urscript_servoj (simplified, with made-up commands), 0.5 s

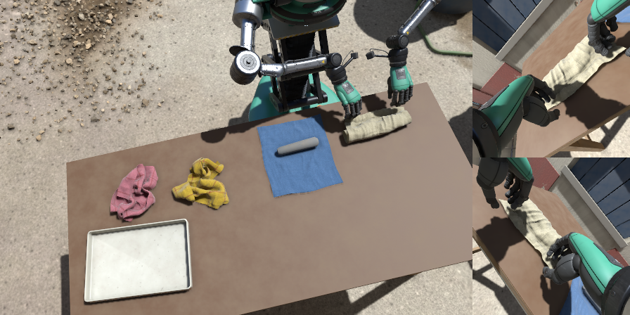R joints 89 24 -105 118 23 -72 85, 444 66 840, 21 1 -98, 89 41 20, 25, tips 15 27 124, 21 67 125, 4 67 125, -12 67 121, -28 69 109. L joints 46 83 -64 137 19 -53 71, 438 240 840, 19 2 -98, -98 10 -19, 24, tips 15 -27 124, 21 -67 125, 4 -66 125, -13 -67 122, -28 -69 109. Torso joints 226. Base. Camera 1146 -445 2154, -42 3 -91, 21 97 -7
right: servoj([1.5454, 0.4173, -1.8248, 2.0531, 0.4059, -1.2581, 1.4765])
right: rq_move(190)
right: set_thumb([0.015, 0.027, 0.124])
right: set_index([0.021, 0.067, 0.125])
right: set_middle([0.004, 0.067, 0.125])
right: set_ring([-0.012, 0.067, 0.121])
right: set_little([-0.028, 0.069, 0.109])
left: servoj([0.7980, 1.4459, -1.1247, 2.3946, 0.3301, -0.9312, 1.2355])
left: rq_move(191)
left: set_thumb([0.015, -0.027, 0.124])
left: set_index([0.021, -0.067, 0.125])
left: set_middle([0.004, -0.066, 0.125])
left: set_ring([-0.013, -0.067, 0.122])
left: set_little([-0.028, -0.069, 0.109])
set_torso([0.226])
set_base([0.000, 0.000, 0.0000])

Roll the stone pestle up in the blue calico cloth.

right: servoj([1.6257, 0.5857, -1.7620, 2.1696, 0.6108, -1.2758, 1.4336])
right: rq_move(189)
right: set_little([-0.028, 0.068, 0.110])
left: servoj([0.9145, 1.4676, -1.0442, 2.3677, 0.7042, -0.9556, 0.9873])
left: set_thumb([0.015, -0.028, 0.124])
set_base([0.000, 0.000, 0.0001])
